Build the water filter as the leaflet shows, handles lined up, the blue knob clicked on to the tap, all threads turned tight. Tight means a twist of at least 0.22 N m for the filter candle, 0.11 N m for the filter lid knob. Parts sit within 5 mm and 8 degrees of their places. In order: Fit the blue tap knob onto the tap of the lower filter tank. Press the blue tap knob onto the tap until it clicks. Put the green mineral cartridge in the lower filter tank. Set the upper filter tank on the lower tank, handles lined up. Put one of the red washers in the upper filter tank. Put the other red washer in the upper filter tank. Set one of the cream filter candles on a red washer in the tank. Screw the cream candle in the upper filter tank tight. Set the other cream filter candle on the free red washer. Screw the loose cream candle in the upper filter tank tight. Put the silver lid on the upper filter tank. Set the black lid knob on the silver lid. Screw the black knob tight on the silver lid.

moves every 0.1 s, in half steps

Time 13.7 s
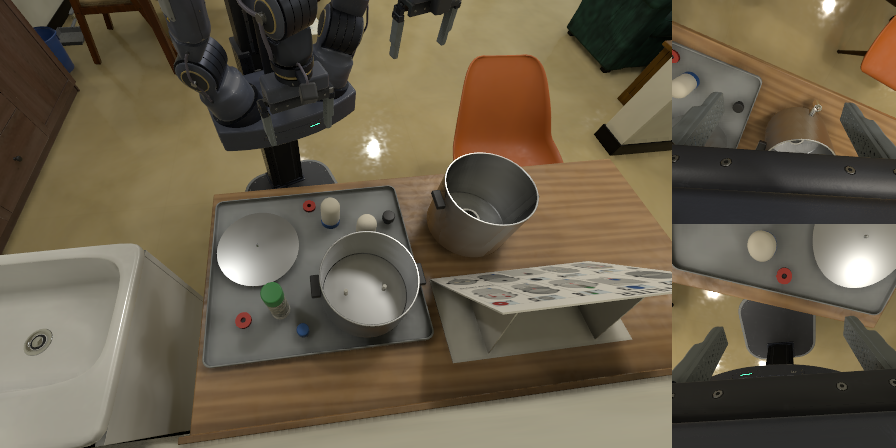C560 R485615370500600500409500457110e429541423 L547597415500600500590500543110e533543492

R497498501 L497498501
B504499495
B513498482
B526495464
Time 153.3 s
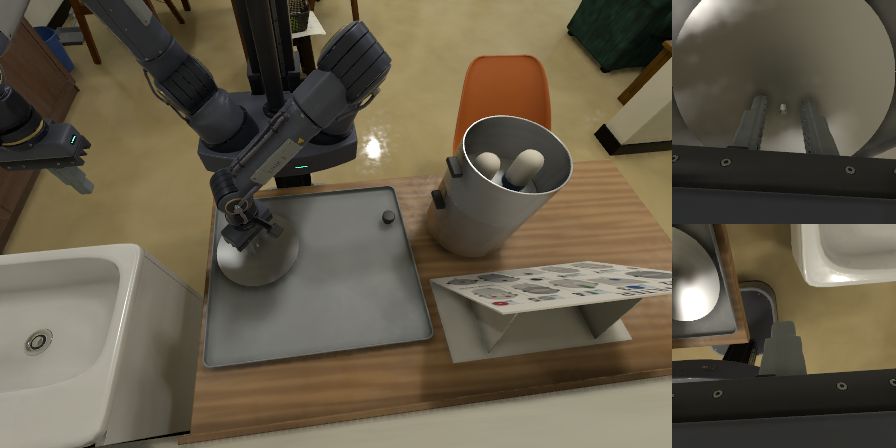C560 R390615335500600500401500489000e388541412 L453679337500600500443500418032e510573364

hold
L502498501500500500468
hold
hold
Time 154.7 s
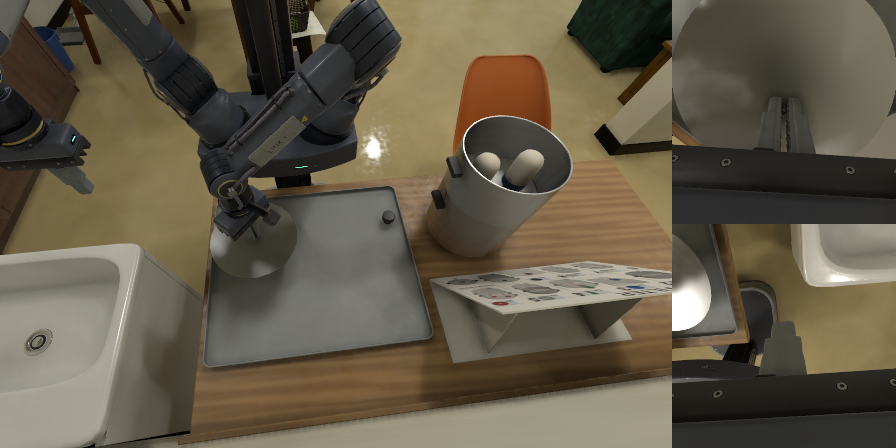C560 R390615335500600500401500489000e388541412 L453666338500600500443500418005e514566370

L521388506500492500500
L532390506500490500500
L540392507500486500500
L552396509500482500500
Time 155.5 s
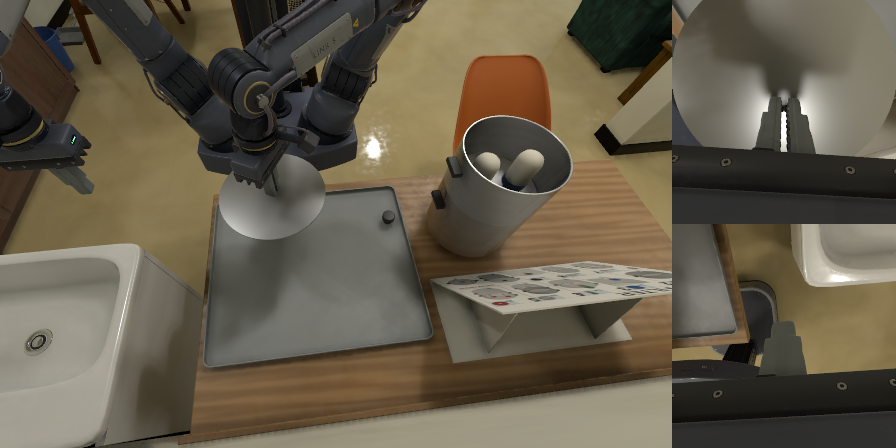C560 R390615335500600500401500489000e389541412 L474622341500600500466500406005e530550394

L592436516500468500500
L597446516500466500500
L603450516501462498500
L605458517501462498500
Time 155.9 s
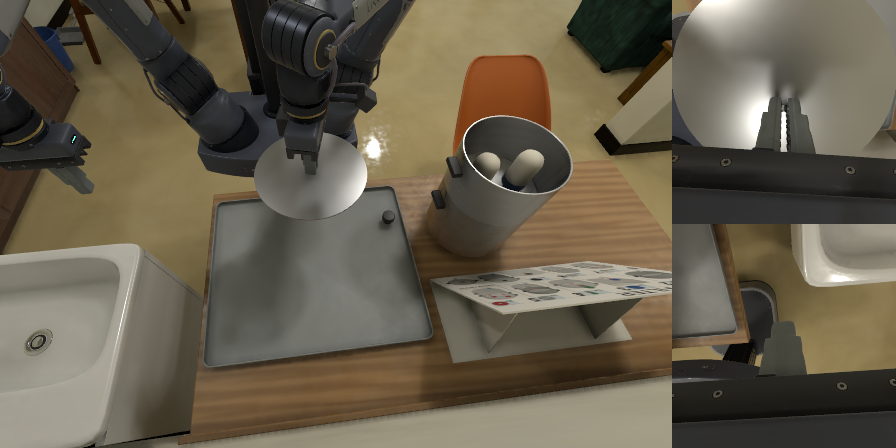C560 R390615335500600500401500489000e389541412 L494610344500600500491500400005e538546409

L605464517500462500500
L608470516500462500500
L611476517501460498500
L611480517501460498500
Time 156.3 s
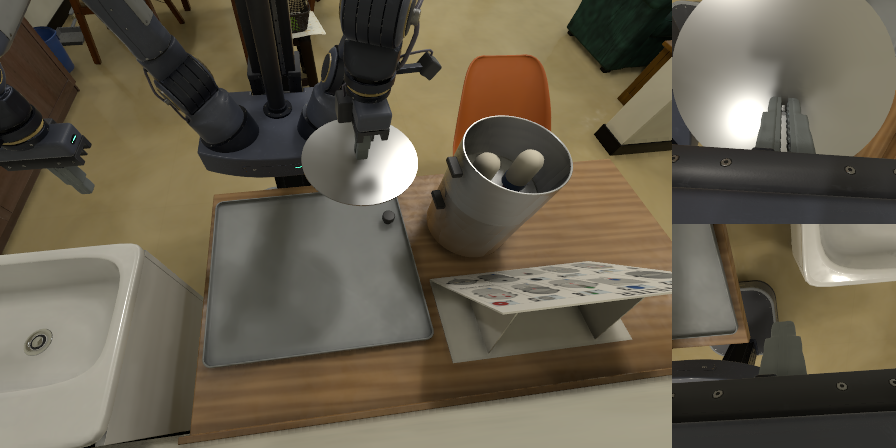C560 R390615335500600500401500489000e389541412 L517604347500600500519500402005e541544421

L609482518500460500500
L609482518500460500500
L613484518498460499500
L609486516499462497500
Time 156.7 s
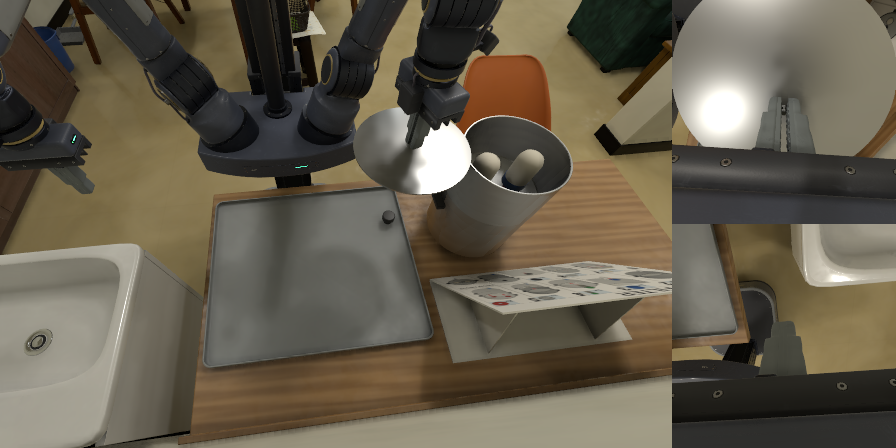C560 R390615335500600500401500489000e389541412 L540601350500600500546500411005e541544428

L611486517501460498500
L609488516500460500500
L611492517500460500500
L609494518500460500500
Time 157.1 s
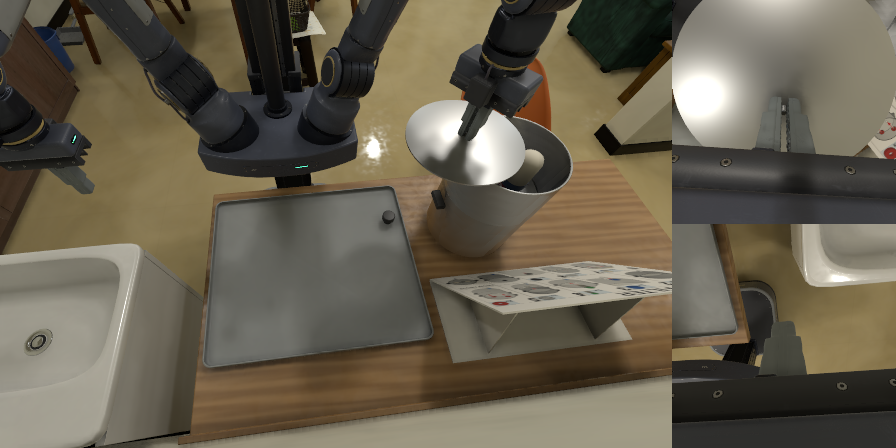C560 R390615335500600500401500489000e389541412 L564599353500600500570500428005e542544428

L611496519501460498500
L607500517501462498500
L599508515498464499500
L577520512498472499500
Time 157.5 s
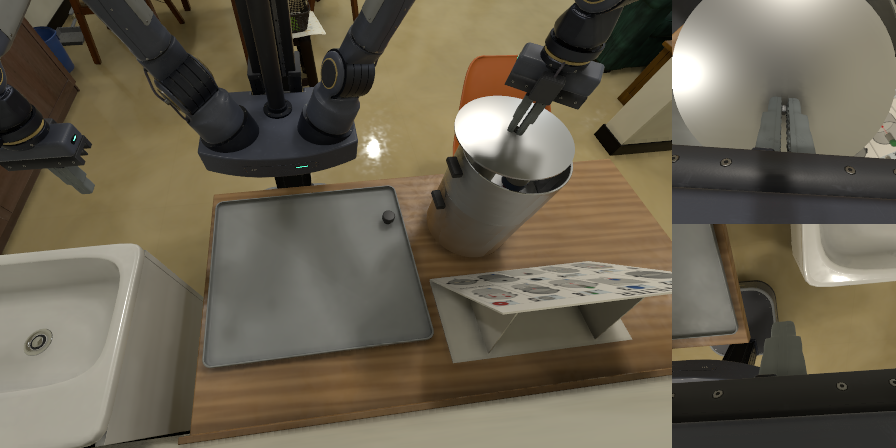C560 R390615335500600500401500489000e389541412 L586600356500600500587500451005e546546423

L546528509501484498500
L519520505501492498500
hold
hold
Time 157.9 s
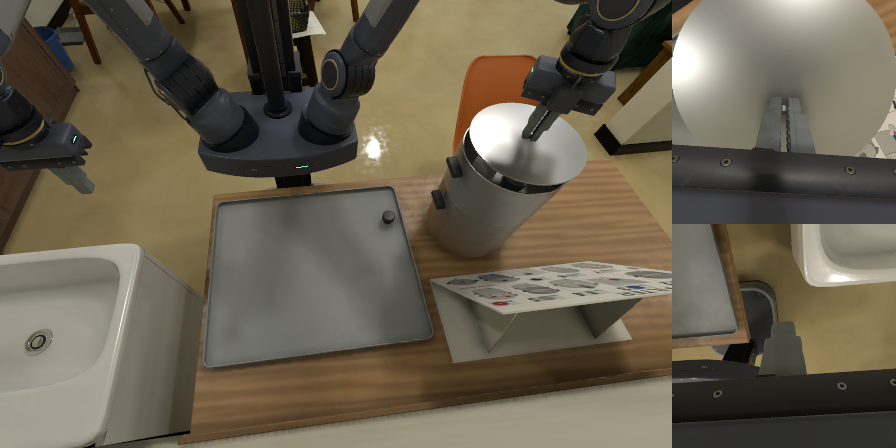C560 R390615335500600500401500489000e389541412 L593604357500600500591500458005e547547421

hold
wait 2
L497498503
L495498502
hold
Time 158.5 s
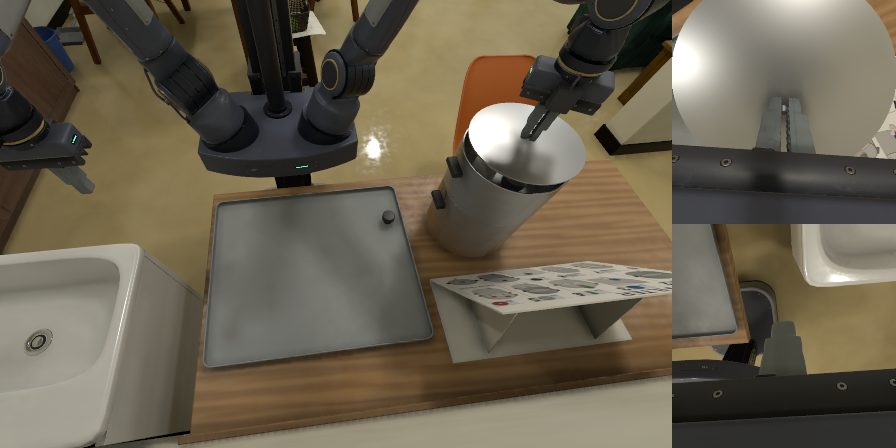C560 R390615335500600500401500489000e389541412 L592604357500600500591500458005e547547422

hold
hold
L499510502499500502500
L502522501
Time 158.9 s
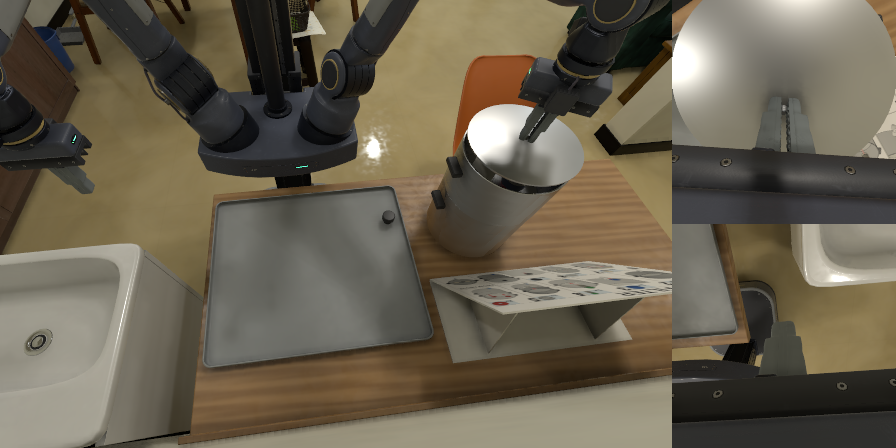C560 R390615335500600500401500489000e389541412 L592606357500600500591500458005e547547422

L502524501
L499520502
L497518501
L499516502
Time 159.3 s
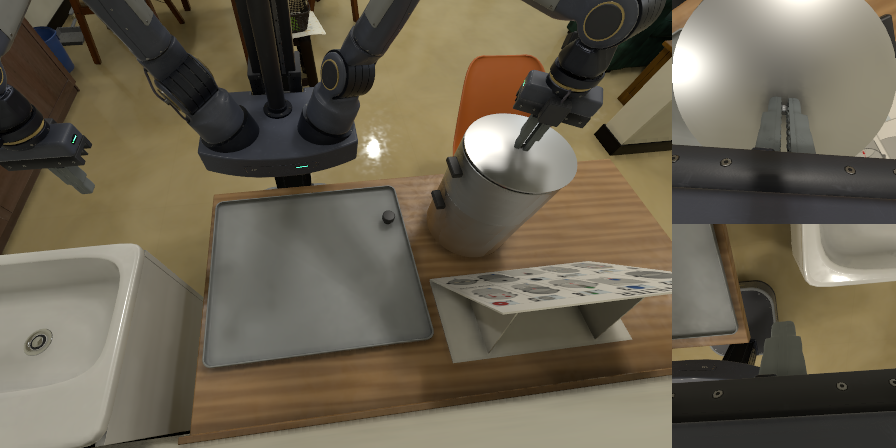C560 R390615335500600500401500489000e389541412 L592610357500600500591500458005e548547421

L499510502
L499506502502500501500
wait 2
L500504504
L501502509
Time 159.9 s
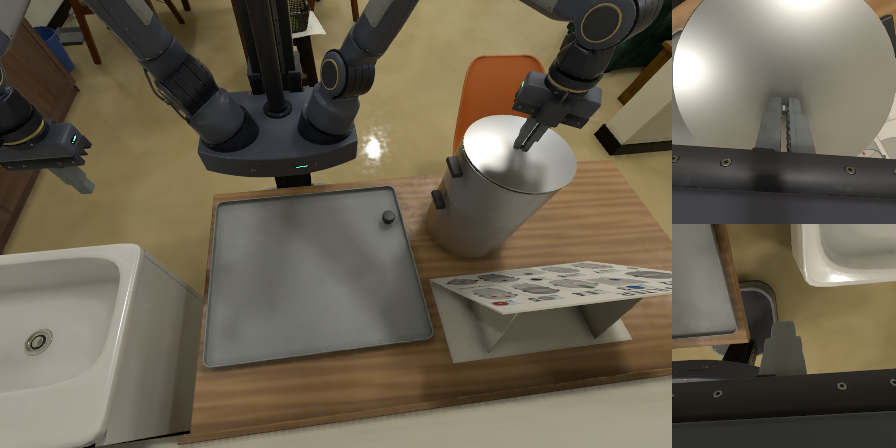C560 R390615335500600500401500489000e389541411 L592611357500600500591500458005e548547421

hold
hold
hold
hold
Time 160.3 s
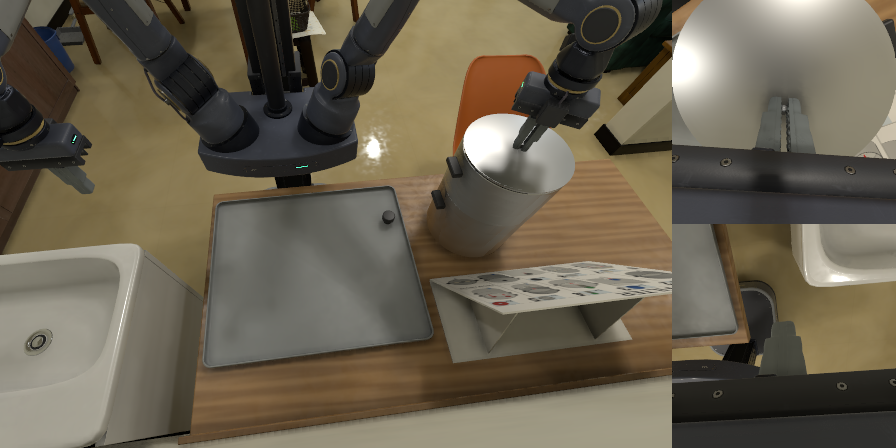C560 R390615335500600500401500489000e389541412 L593611358499600500591501458005e548547422

hold
L499498502
L499502502500500500519
hold
hold
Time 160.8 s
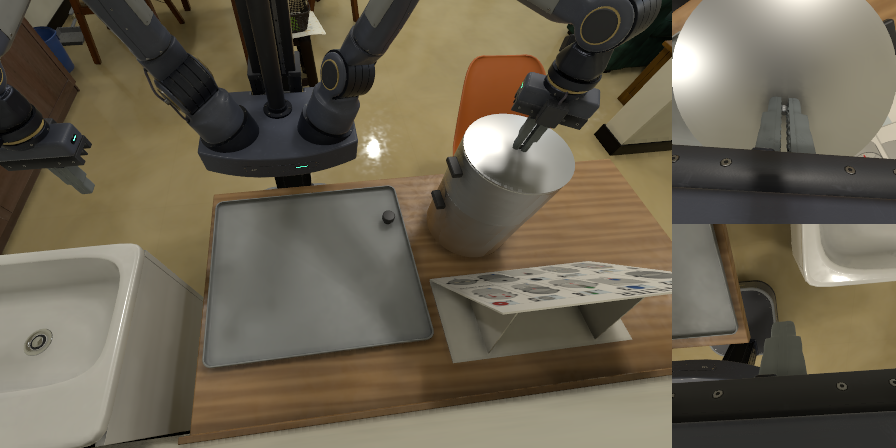C560 R390615335500600500401500489000e389541412 L593611358500600500591500458006e548547421

hold
hold
hold
L497494503500498500500
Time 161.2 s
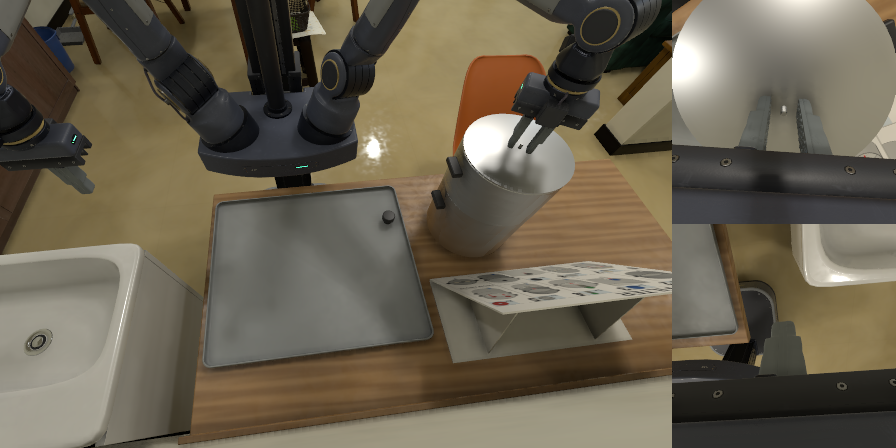C560 R390615335500600500401500489000e389541412 L593612358499600501591501458024e548547421

L493474502500488500500
L484452502498476499506
L454440504498458499500
L419444505500442500509
